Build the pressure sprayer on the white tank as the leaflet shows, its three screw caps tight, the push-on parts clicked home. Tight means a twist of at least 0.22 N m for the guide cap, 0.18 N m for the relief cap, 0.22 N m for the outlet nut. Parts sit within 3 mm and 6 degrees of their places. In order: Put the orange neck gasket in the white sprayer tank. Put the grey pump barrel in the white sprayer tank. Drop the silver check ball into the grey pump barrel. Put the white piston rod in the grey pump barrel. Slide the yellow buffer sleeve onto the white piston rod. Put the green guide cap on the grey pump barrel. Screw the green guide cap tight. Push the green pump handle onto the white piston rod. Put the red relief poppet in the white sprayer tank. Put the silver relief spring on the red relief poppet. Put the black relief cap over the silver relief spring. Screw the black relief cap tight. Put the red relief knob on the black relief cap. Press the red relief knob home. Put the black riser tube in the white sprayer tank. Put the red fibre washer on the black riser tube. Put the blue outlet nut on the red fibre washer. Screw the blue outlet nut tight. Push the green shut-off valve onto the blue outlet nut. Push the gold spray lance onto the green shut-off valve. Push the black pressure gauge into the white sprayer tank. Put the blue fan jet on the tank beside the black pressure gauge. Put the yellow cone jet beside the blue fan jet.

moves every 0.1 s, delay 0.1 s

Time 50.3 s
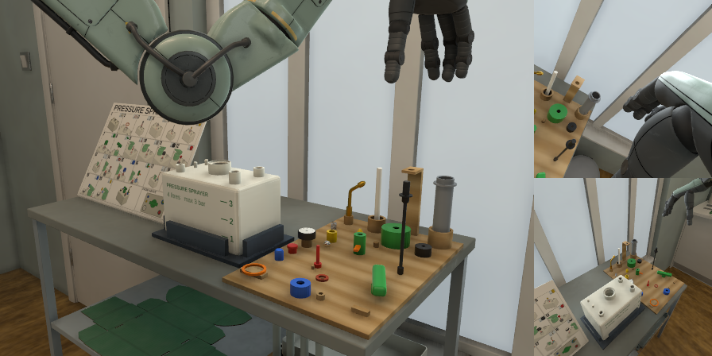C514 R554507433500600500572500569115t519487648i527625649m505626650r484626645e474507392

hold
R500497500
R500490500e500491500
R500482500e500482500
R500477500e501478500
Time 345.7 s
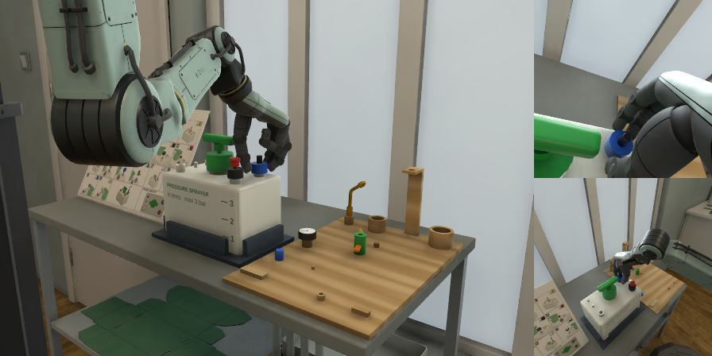C514 R493554492493599511583499556035t518530648i531584650m508583650r486551567e454519384

R502499500500470500500t501500500r500497507
R502500500500470500500r500497508
R501500501500471501500i499499500r500499507
R501500501500470501500t500499500r500500505
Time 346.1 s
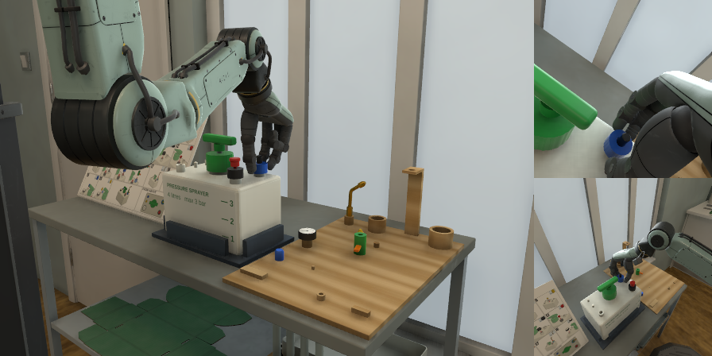C514 R494554492489599507550500587035t519530648i531584650m508583650r486548574e456519383

R502500501500469500500
R502500501500469500500r500500502
R501500501500467500500
R501500501500464500500
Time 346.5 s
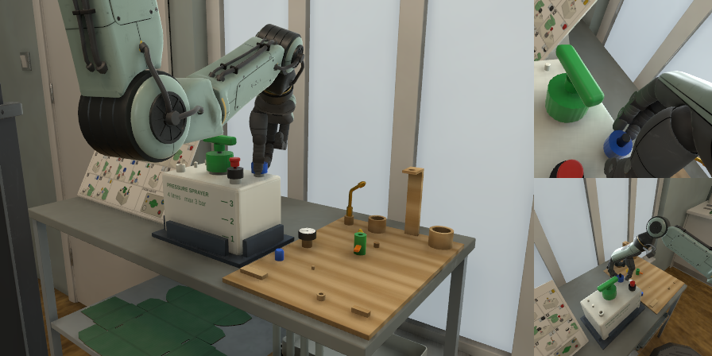C514 R494554492487599500499500600035t519529648i530583650m508583650r486548579e464517392

R501500501500462500500
R501500501499465501500
R501499501499480501500
hold
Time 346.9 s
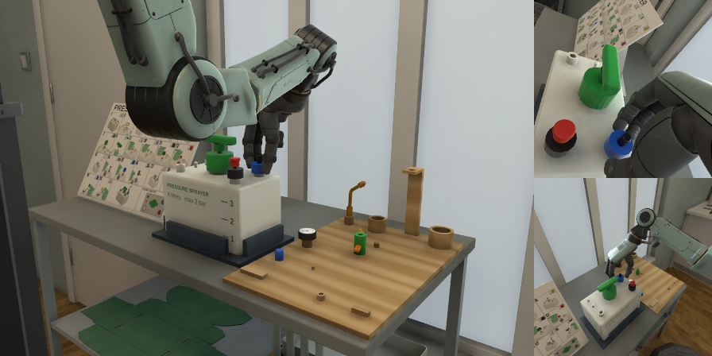C514 R494554492488599494453500588035t519529648i530583650m508583650r486548580e472513402

R499500499500499500500
hold
hold
hold
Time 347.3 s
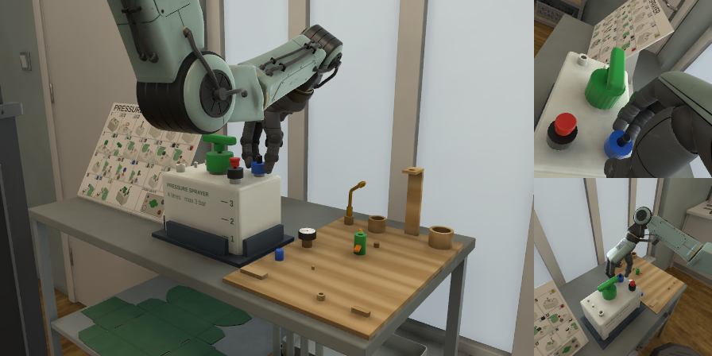C514 R494554492488599494448499585035t519529648i530583650m508583650r486548580e473512404

hold
R500501500
hold
hold
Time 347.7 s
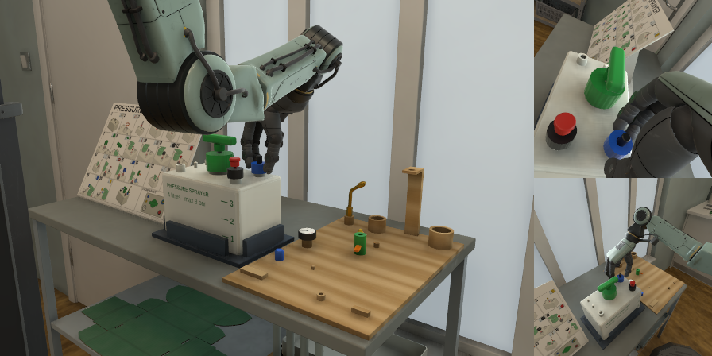C514 R494554493488599493448499585035t519529648i530583650m508583650r486548580e473512404

hold
R500500500500501500500t500501500i500498500m500498500
Rt500504500i500495500m500495500
R500500500500501500500i500495500
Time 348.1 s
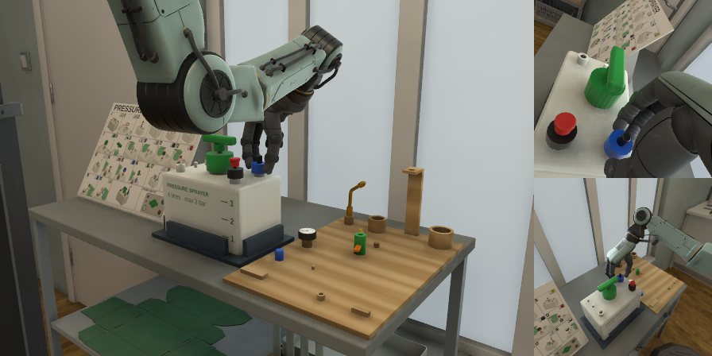C514 R494554493488599493448499586034t519529648i530582650m508582650r486548580e473512403

R500500500500502500500t500504500i501500500m500501500
R501500499500503500500t500503501i500501500m500501500
R501500499500505500500t501502500i500496499m500497499
R500500499500514500500t501512497i499490498m500491498r500500497
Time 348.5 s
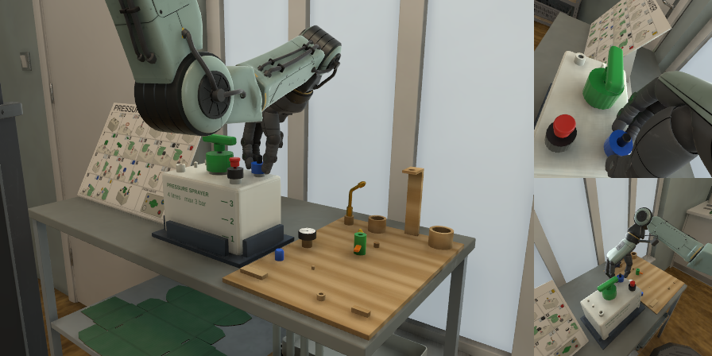C514 R494554493488599494451499587030t519533649i531582650m508582650r486548580e472513403

R499500498500524500500t502521493i498485496m499488496r500500496
R500500498500529500500t503524492i498485496m499488496
R500500498500530499500t504525492i498485496m499487496r500500497
R500499498500530499500r500500497
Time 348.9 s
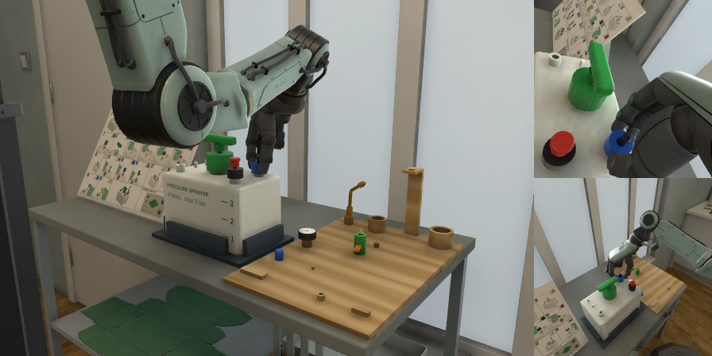C514 R494555492486599497480500598025t518535648i531579650m508578649r486548576e466516395

R499499498500530500500t504524492r500500497
R499500498500530500500i497485496m500488495r500501497
R499500499500529499500r500501497
R499500499500529499500
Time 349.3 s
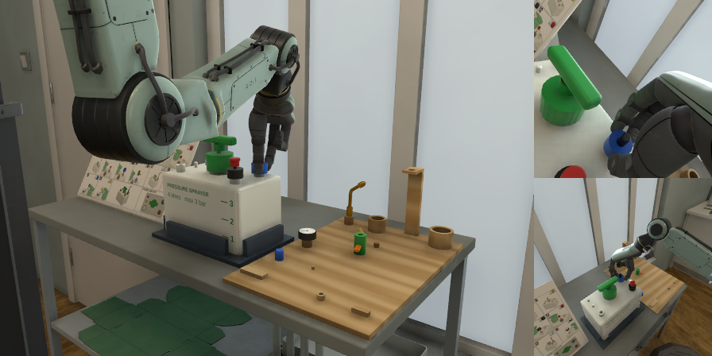C514 R494555492487599504526500597024t517535648i532578650m507578650r486549572e458518386

R499500499500528500500t507525492r500501497
R500499499500518500500
hold
Rt510524492m500487495r500502499
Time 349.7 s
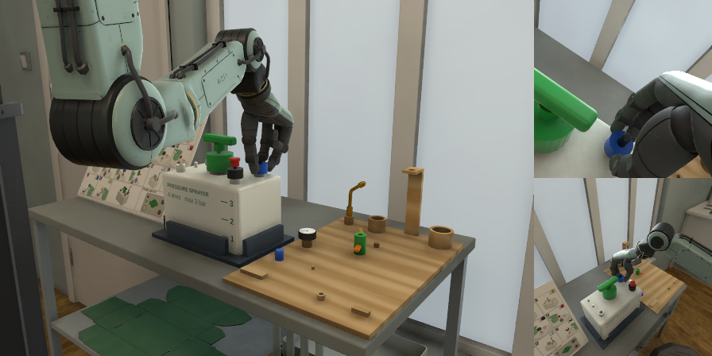C514 R493554492490599508559500581024t515536648i532578650m508579650r486550569e455519382

hold
R501500499500502500500
R500499499500509500500t511525492i496485495
R500499499500514500500
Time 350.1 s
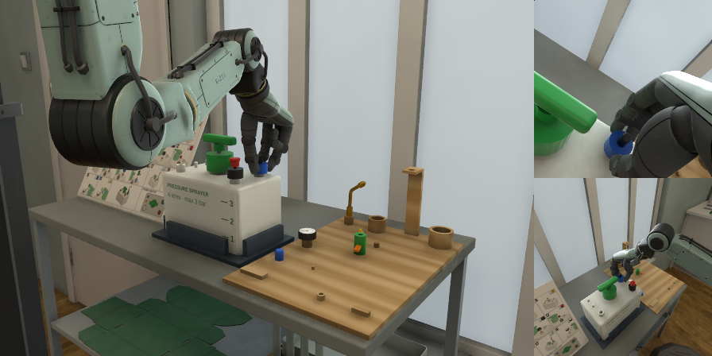C514 R494555492490599509561499579024t515535648i532578650m509578650r486552568e455519382

R500499499500510500500
R500499499500504500500t512525492
hold
hold
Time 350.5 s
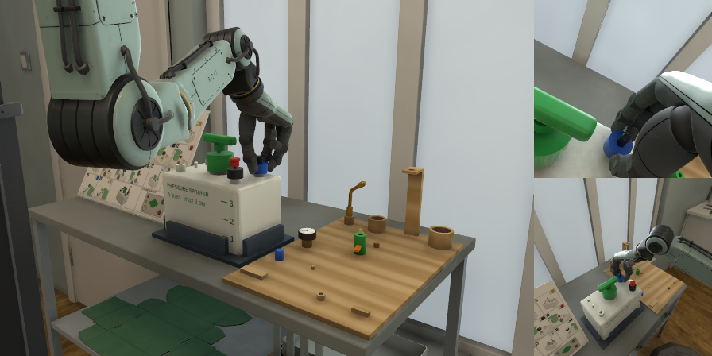C514 R494554492491599510570499572024t515535648i531578650m509578650r486552568e454519382

Rt513525492
hold
hold
R499499500
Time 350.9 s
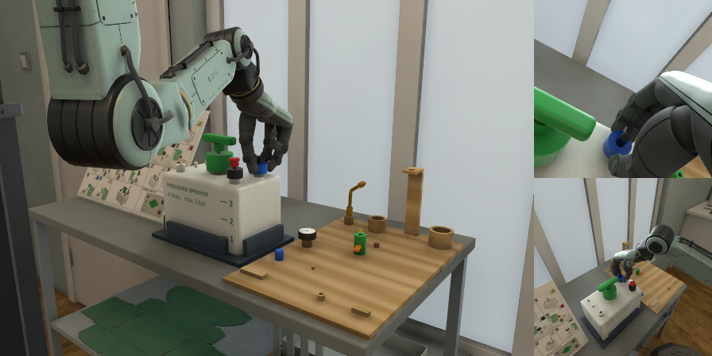C514 R494554492491599510570499572024t516535648i531579650m509578650r486552568e454519382

hold
Rt513525492
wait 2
R499499500500509501500
R499499500500515500500t514525492i497484495
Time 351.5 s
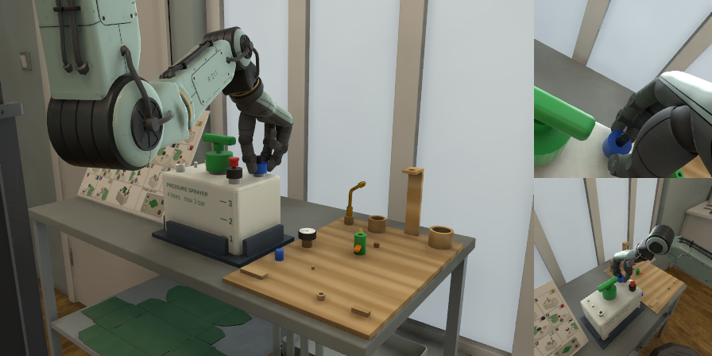C514 R494554492491599510571499571024t517535648i531579650m509577650r486552568e454519382

R499499501500511500500
R499499501500505500500
hold
hold
